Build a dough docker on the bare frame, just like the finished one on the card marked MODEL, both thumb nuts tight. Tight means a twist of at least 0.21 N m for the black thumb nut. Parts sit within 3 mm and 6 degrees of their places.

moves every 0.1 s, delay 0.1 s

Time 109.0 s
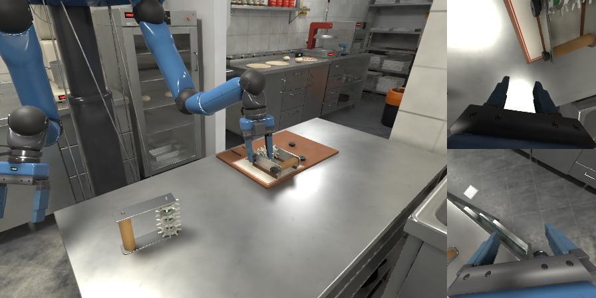C527 R379606365496585447400500508094e344587459 L530599429515598486598488516050e466570487

L539503530500483502500
L538504531501483502500
L538505531501483503500
L538506530501483503500
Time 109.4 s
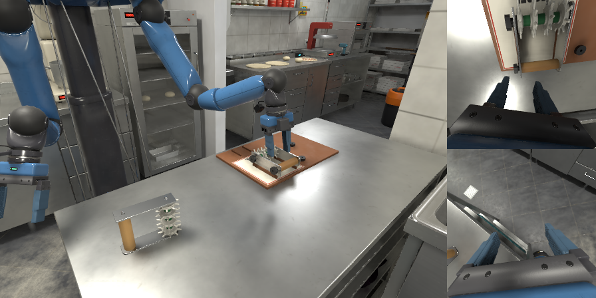C527 R379606365496585447400500508094e344587459 L547601443514599490591491541050e474567491

L537506530501483503500
L536506531501483504500
L536507531502483504500
L535509531502483504500
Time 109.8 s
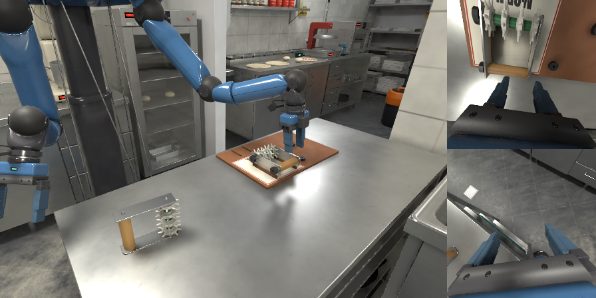C527 R379606365496585447400500508094e344587459 L563604457509599495577496563050e485560494

L531512531501483504500
L524518530501484504500
L515524527502485504500
L504522518501488503500
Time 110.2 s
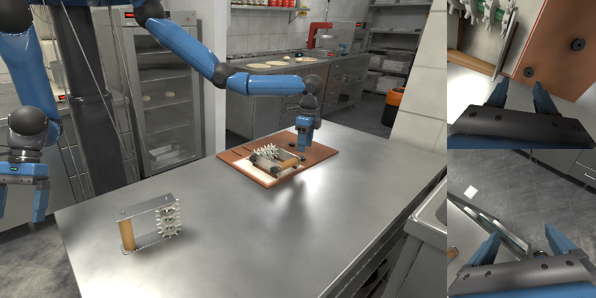C527 R379606365496585447400500508094e344587459 L575611471503600499559499581050e497548498

L496515509501493502500
L495508503501497501500
hold
hold
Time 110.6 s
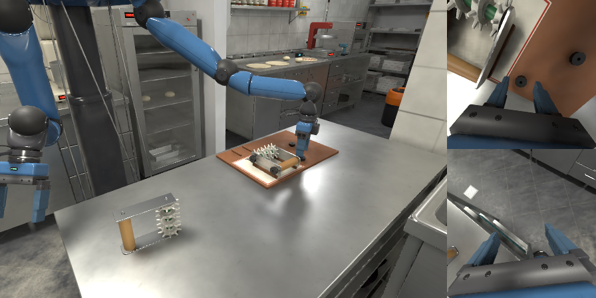C527 R379606365496585447400500508094e344587459 L575617475500600500551500586050e500545499

hold
L500506500500500500487
L500513500
L500515500
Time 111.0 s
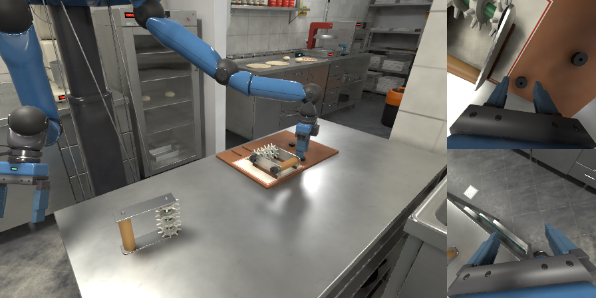C527 R379606365496585447400500508094e344587459 L575619474500600500551500586050e500545499

L500514500
L500508500
hold
hold
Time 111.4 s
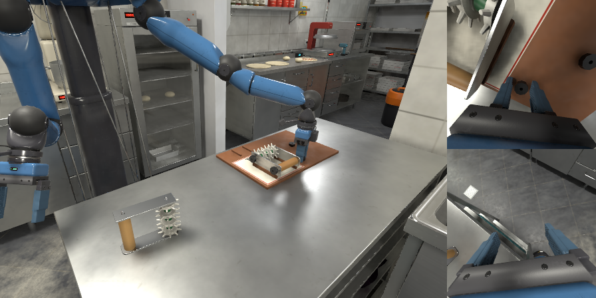C527 R379606365496585447400500508094e344587459 L575624474500600500551500586037e502541498

hold
hold
L500500500500500500485
hold
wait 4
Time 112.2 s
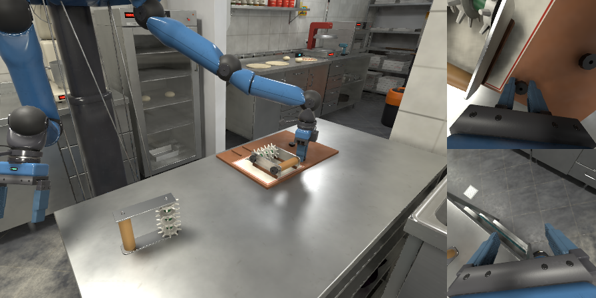C527 R379606365496585447400500508094e344587459 L575624474500600500551500586027e502541498

L500495500
L500488499500500500494
L496479497499499499500
L490470492499496499500
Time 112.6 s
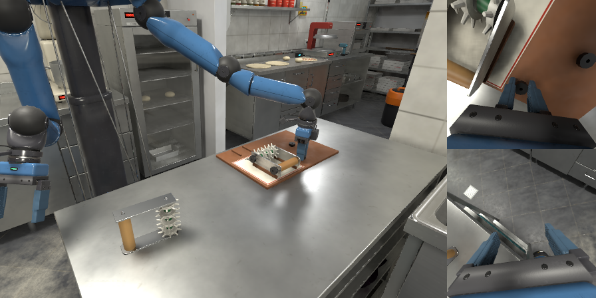C527 R379606365496585447400500508094e344587459 L575621474500600500551500586027e501543499

L483467488499493498500
L475470480498488497500
L466475473497484497500
L462480470497483497500
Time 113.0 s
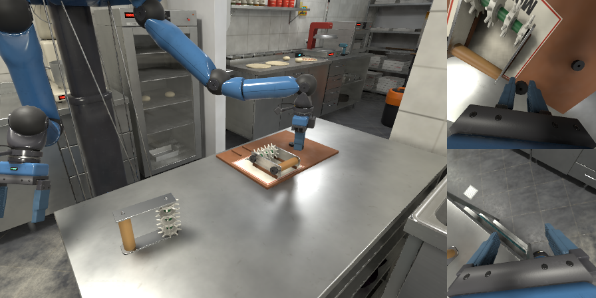C527 R379606365496585447400500508094e344587459 L568608468504600498541500591027e491556499

L461484468496483497500
L460487467495483497500
L459489467495483498500
L459491467495483499500
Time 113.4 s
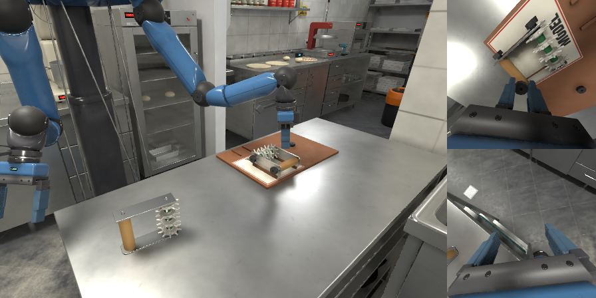C527 R379606365496585447400500508094e344587459 L551600454511599494516504599027e478566495

L459492467494483500500
L459492467494484501500
L459493467494484502500
L458494467494484502500
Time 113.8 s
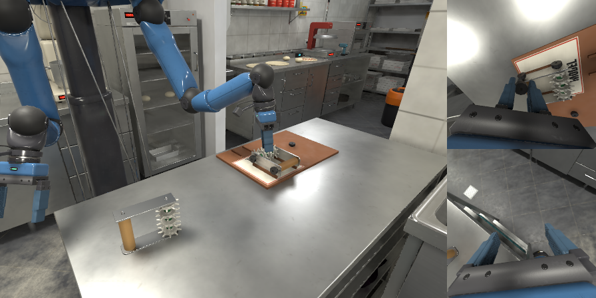C527 R379606365496585447400500508094e344587459 L533596439514598489491512599027e468571491

L458495467495484503500
L459495467495484504500
L458496467495484505500
L458496468496483505500
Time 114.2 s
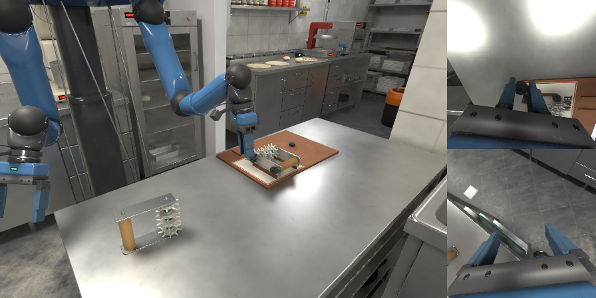C527 R379606365496585447400500508094e344587459 L515594424514598485466519592027e460573486

L458496468497483505500
L458497468498484506500
L457497468499484506500
L458497468499484506500
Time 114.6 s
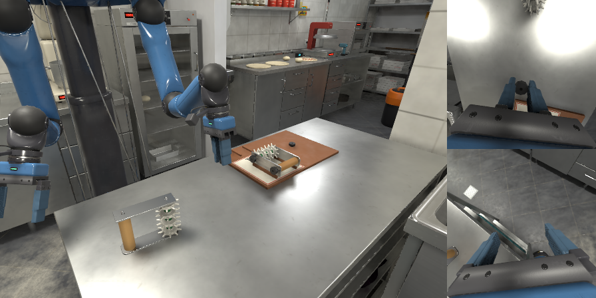C527 R379606365496585447400500508094e344587459 L497593409510598483442520579027e454571480

L458498468500484506500
L458498468501483506500
L457498469502483505500
L457499469503484505500
